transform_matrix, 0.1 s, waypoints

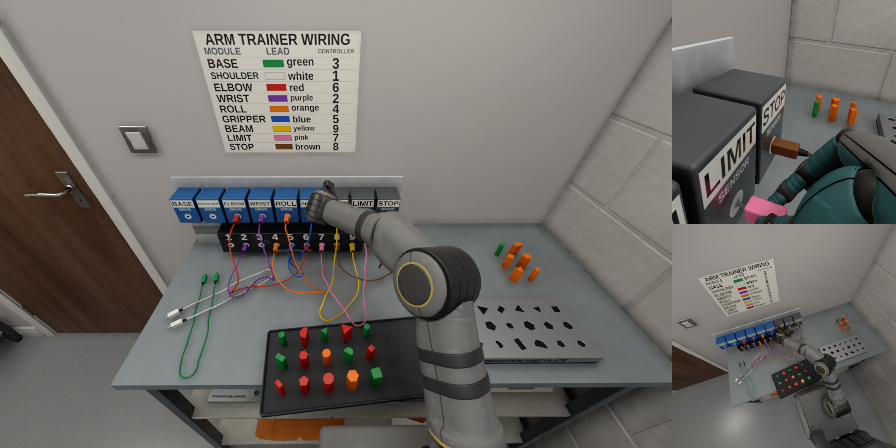R 631 75 182, 63 -3 -77, -5 -100 0, 1, tips 13 29 105, 13 48 106, 5 37 53. Base. Camera 24 158 666, 77 -1 -63, -1 -100 0
matrix: 0.772 -0.053 0.633 0.631 -0.040 -0.999 -0.035 0.075 0.634 0.001 -0.773 0.182; gripper: 0.001; thumb: 0.013 0.029 0.105; index: 0.013 0.048 0.106; middle: 0.005 0.037 0.053
base: 0.000 0.000 0.000

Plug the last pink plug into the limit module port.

matrix: 0.772 -0.052 0.634 0.639 -0.039 -0.999 -0.034 0.077 0.634 0.001 -0.773 0.181; gripper: 0.000; thumb: 0.017 0.054 0.094; index: 0.018 0.023 0.094; middle: 0.006 0.037 0.054
